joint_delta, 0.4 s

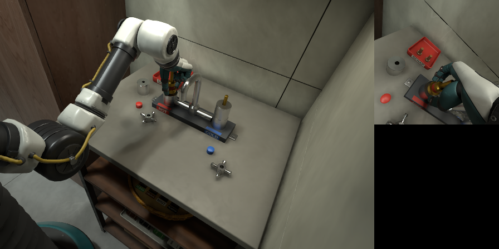R joints 36 8 89 7 -86 0, 602 -284 78, 0 -1 -100, 100 -1 0, 35, tips 15 22 124, 24 72 125, 6 72 125, -10 41 59, -21 40 54. Torso joints 353. Base. Camera 73 -540 500, 68 23 -70, 43 -90 11

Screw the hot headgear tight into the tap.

R598598355872410030499t500500500i500500500m500500500r500500503l500500502 B500500500
